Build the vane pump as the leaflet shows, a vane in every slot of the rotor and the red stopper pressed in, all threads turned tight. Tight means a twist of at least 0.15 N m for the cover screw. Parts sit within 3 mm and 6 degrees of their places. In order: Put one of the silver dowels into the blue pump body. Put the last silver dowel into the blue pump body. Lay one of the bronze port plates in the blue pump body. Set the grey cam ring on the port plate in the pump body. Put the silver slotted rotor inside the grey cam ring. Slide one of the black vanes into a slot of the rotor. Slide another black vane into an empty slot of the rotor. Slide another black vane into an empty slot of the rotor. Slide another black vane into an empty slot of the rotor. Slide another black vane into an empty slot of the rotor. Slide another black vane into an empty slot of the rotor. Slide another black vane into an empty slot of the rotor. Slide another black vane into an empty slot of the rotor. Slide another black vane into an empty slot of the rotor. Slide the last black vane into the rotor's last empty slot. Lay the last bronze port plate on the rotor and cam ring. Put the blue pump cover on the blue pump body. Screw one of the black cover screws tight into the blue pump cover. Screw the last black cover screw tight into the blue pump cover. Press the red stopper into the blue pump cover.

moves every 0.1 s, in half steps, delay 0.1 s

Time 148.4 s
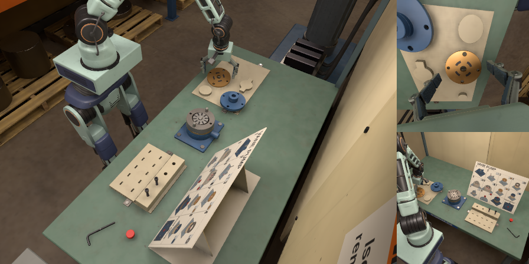C552 R536721510505598521403501523125e478583497

R504532516
R502528506
R500518500
hold
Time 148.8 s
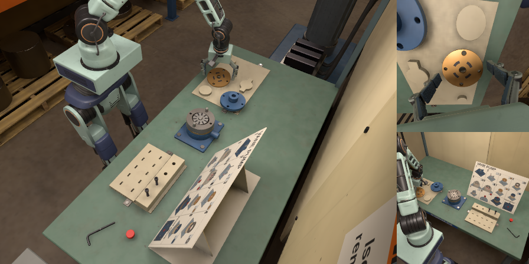C552 R537727513505598520403500523125e482587499

hold
R500498500500500500473
hold
R500500500
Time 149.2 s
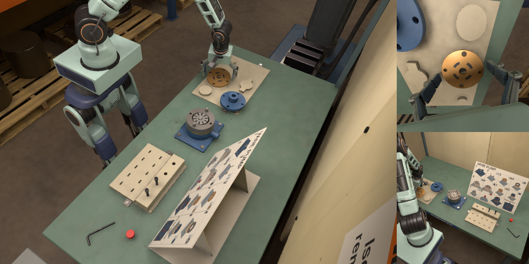C552 R537727513505598521403500523119e482587499

hold
hold
hold
hold
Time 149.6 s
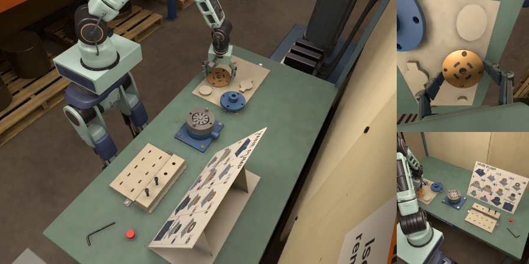C552 R537727513505598521403501523111e482587499

hold
R500488500
R499472498
R498452490
R492438473
